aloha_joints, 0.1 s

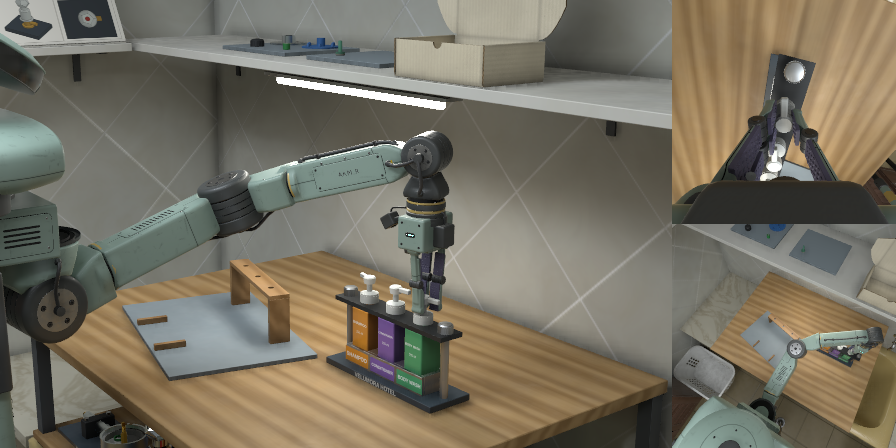R joints -6 107 81 63 -101 -106 16, 770 -281 168, 0 0 -100, -97 -24 0, 18. Torso joints 619. Base. Camera -290 -1495 704, 57 79 -24, 81 -59 0
[-0.104, 1.869, 1.406, 1.106, -1.771, -1.849, 0.277, 0.15, 0.619, 0.000, 0.000, 0.000]

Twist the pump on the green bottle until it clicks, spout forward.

[-0.103, 1.860, 1.391, 1.106, -1.755, -1.858, 0.441, 0.07, 0.619, 0.000, 0.000, 0.000]
